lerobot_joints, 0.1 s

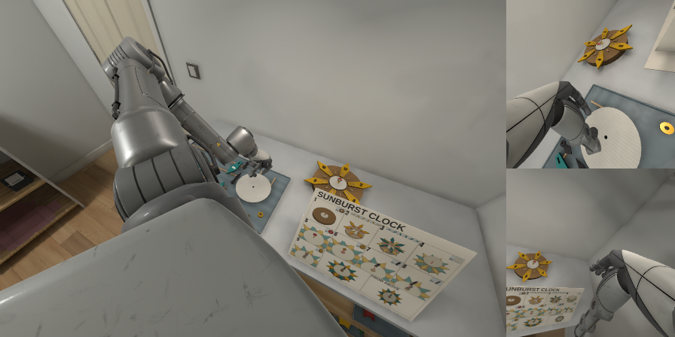R joints 117 48 -65 112 -89 98 -90, 449 2 1465, 0 0 -100, 100 0 0, 104, tips 9 -10 133, 25 112 135, 7 113 135, -11 113 131. L joints 5 97 -62 123 13 -27 83, 382 491 972, -19 0 -98, -98 1 19, 15, tips 16 -29 122, 18 -73 124, 7 -47 80, -11 -44 71. Torso joints 923. Base. Head 59 50. Camera 95 69 1618, 34 55 -76, 85 -52 0
{"right_j1.pos": 117.1, "right_j2.pos": 48.1, "right_j3.pos": -65.1, "right_j4.pos": 111.8, "right_j5.pos": -89.4, "right_j6.pos": 97.7, "right_j7.pos": -90.3, "right_grip.pos": 100, "right_thumb_x.pos": 8.8, "right_thumb_y.pos": -10.0, "right_thumb_z.pos": 133.1, "right_index_x.pos": 24.9, "right_index_y.pos": 112.3, "right_index_z.pos": 134.9, "right_middle_x.pos": 6.5, "right_middle_y.pos": 112.7, "right_middle_z.pos": 135.3, "right_ring_x.pos": -11.4, "right_ring_y.pos": 113.1, "right_ring_z.pos": 131.3, "left_j1.pos": 5.2, "left_j2.pos": 96.7, "left_j3.pos": -62.4, "left_j4.pos": 122.7, "left_j5.pos": 13.0, "left_j6.pos": -27.4, "left_j7.pos": 82.7, "left_grip.pos": 14, "left_thumb_x.pos": 16.1, "left_thumb_y.pos": -28.9, "left_thumb_z.pos": 122.4, "left_index_x.pos": 17.8, "left_index_y.pos": -72.6, "left_index_z.pos": 123.8, "left_middle_x.pos": 6.9, "left_middle_y.pos": -46.9, "left_middle_z.pos": 80.3, "left_ring_x.pos": -10.9, "left_ring_y.pos": -43.5, "left_ring_z.pos": 71.5, "t1.pos": 923.4, "forward.pos": 0.0, "left.pos": 0.0, "turn_left.pos": 0.0, "pan.pos": 58.6, "tilt.pos": 49.7}

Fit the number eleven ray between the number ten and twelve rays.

{"right_j1.pos": 117.1, "right_j2.pos": 48.0, "right_j3.pos": -65.2, "right_j4.pos": 111.7, "right_j5.pos": -89.5, "right_j6.pos": 97.7, "right_j7.pos": -90.4, "right_grip.pos": 100, "right_thumb_x.pos": 8.8, "right_thumb_y.pos": -9.9, "right_thumb_z.pos": 133.1, "right_index_x.pos": 24.9, "right_index_y.pos": 112.2, "right_index_z.pos": 134.9, "right_middle_x.pos": 6.5, "right_middle_y.pos": 112.7, "right_middle_z.pos": 135.4, "right_ring_x.pos": -11.4, "right_ring_y.pos": 113.0, "right_ring_z.pos": 131.4, "left_j1.pos": -9.0, "left_j2.pos": 96.1, "left_j3.pos": -56.5, "left_j4.pos": 125.3, "left_j5.pos": -1.9, "left_j6.pos": -31.5, "left_j7.pos": 100.5, "left_grip.pos": 15, "left_thumb_x.pos": 16.3, "left_thumb_y.pos": -28.4, "left_thumb_z.pos": 122.6, "left_index_x.pos": 17.7, "left_index_y.pos": -72.7, "left_index_z.pos": 123.9, "left_middle_x.pos": 6.8, "left_middle_y.pos": -47.0, "left_middle_z.pos": 80.6, "left_ring_x.pos": -10.9, "left_ring_y.pos": -43.5, "left_ring_z.pos": 71.6, "t1.pos": 923.3, "forward.pos": 0.0, "left.pos": 0.0, "turn_left.pos": 0.0, "pan.pos": 58.5, "tilt.pos": 49.7}
